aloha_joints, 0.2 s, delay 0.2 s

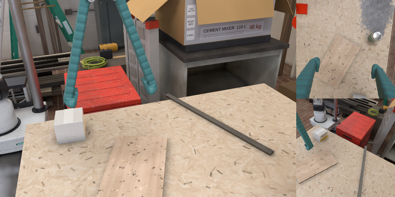R joints -34 29 61 0 90 34, 799 507 1041, 0 0 -100, 0 -100 0, 190. Torso joints 190. Camera 1480 415 1384, -85 24 -47, 29 96 -3
[-0.601, 0.504, 1.073, 0.000, 1.565, 0.601, 1.00, 0.190]

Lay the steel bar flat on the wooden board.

[-0.615, 0.505, 1.082, -0.001, 1.555, 0.615, 0.79, 0.190]
